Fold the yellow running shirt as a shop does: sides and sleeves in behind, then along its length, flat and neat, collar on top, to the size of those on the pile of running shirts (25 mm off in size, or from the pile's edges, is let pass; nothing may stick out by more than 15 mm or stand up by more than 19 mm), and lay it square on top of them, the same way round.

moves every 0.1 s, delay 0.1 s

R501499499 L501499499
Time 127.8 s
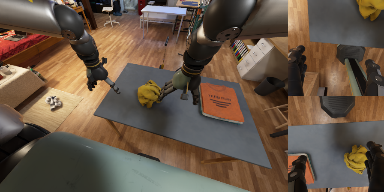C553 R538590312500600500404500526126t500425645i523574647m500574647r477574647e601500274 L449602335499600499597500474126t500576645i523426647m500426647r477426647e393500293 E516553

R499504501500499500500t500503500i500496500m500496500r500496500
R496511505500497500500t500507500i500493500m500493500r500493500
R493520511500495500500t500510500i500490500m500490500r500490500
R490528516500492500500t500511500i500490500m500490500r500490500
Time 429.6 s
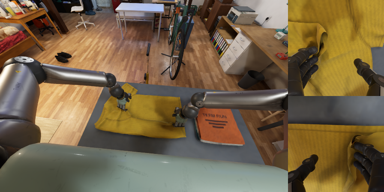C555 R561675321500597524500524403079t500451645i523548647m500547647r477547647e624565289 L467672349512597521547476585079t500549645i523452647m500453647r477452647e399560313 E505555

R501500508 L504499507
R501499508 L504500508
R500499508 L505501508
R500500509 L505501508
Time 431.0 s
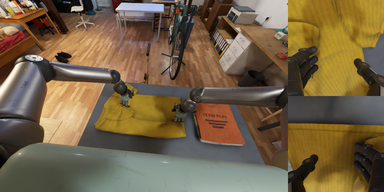C555 R561675329500597524500524403079t500451645i523548647m500547647r477548647e622565290 L471672356512597521547476585079t500549645i523452647m500453647r477452647e405561316 E505555

hold
L499499499
hold
R499497503t500504500i500497500m500497500r500496500e494496505 L497497502t500496500i500503500m500503500r500504500
R497494510498499500500t500508500i500493500m500493500r500493500 L493494506499501501500t500493500i500507500m500507500r500507500
R494490518497499500500t500511500i500490500m500490500r500490500 L486490512497501502500t500490500i500510500m500510500r500510500
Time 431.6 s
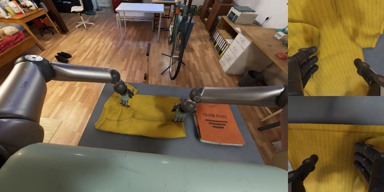C555 R561675329500597524500524403079t500451645i523548647m500547647r477547647e621564291 L470672357512597521547476585078t500549645i523452647m500453647r477453647e404561316 E505555

R492486527496498499500t500510500i500488500m500488500r500488500 L480486518496501502500t500490500i500512500m500511500r500511500
R490483532495498499500t500508500i500488500m500488500r500488500 L477483522496501502500t500492500i500512500m500512500r500512500
R490483533494498500500t500509500i500488500m500488500r500488500 L476483523496501503500t500491500i500512500m500512500r500512500
R491485529495498500500t500510500i500488500m500488500r500488500 L479485519496502503500t500490500i500512500m500512500r500512500
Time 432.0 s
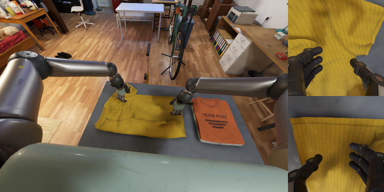C555 R557669342500599517503517401054t500462645i523534647m500534647r477533647e612560299 L461666365509599515549483586055t500539645i523466647m500466647r477466647e404556316 E505555

R494488521497498500500t500512500i500495500m500495500r500495500 L485488514497501502500t500488500i500505500m500505500r500505500
R497492512t500506500i500495500m500495500r500495500 L491492508498500501500t500493500i500505500m500506500r500505500
R499496505t500506500i500497500m500497500r500497500 Lt500494500i500504500r500503500
R500499500500500500500t500503499r500498500 Lt500498499i500502500m500502500r500502500
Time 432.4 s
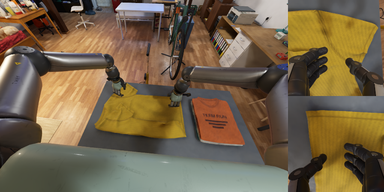C555 R555665350499599513505513401037t500472645i523526647m500526647r477526647e608558302 L455662371507599511550488586037t500529645i523474647m500474647r477474647e405554316 E505555

Rt500509497i500495499m500495499r500495499 L500499499t500492498i500504499m500504499r500504499
Rt500503499i500499500m500499500r500499500 Lt500499500i500501500m500501500r500501500
R500499499t500501500 Lt500494498i500503499m500504499r500503499 B500500495
Rt500498501 Lt500500501i500500501m500501500r500500501 B501500481
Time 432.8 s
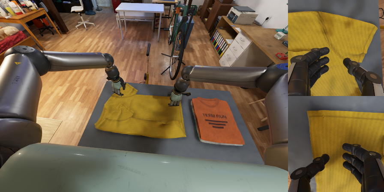C555 R555665350499599512506512401027t500477644i523522646m500522646r477522646e608558302 L455662371507599510550488586028t500524644i523477646m500478646r477477646e405553317 E505555

Lm500499500 B503500464
Rr500501500 Li500499500 B503500455
B502500459
B502500474
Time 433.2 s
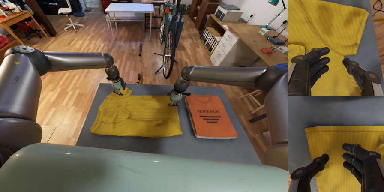C555 R555664350499599512506512401029t500476645i523523647m500522647r477522646e608558302 L455662371507599511550488586028t500524645i523477647m500478646r477477647e405553317 E505555

hold
hold
hold
hold
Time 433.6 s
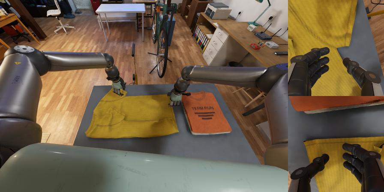C555 R555664350499599512506512401029t500476645i523523647m500522647r477523646e608558302 L455662371506599511550488586029t500524645i523477646m500477646r477477647e405553317 E505555

hold
hold
hold
hold
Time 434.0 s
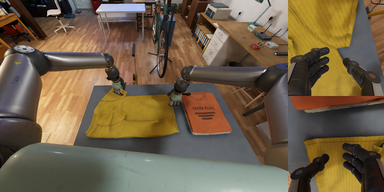C555 R555665350499599512505512401029t500476645i523523647m500522647r477523646e608558302 L455662371506599510550488586029t500524645i523477646m500477646r477477647e405553317 E505555

hold
R499501505499500500500 L496502504
R498503512498500500500 L492505510499501501500
R496506519497500500500 L488508516497501502500
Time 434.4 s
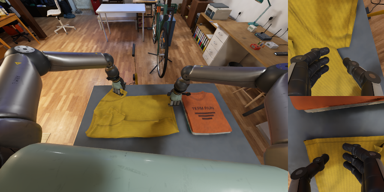C555 R555665351499599512505512401029t500476645i523523647m500522647r477523646e607558303 L454662372506599511550488586029t500524645i523477646m500477646r477477647e405554317 E505555

R496508524497500500500 L485510520496501502500
R495508526497500500500 L483511522497501502500
R495507526496500499500 L483511522497501502500
R495507526496500499500 L483511521497501502500
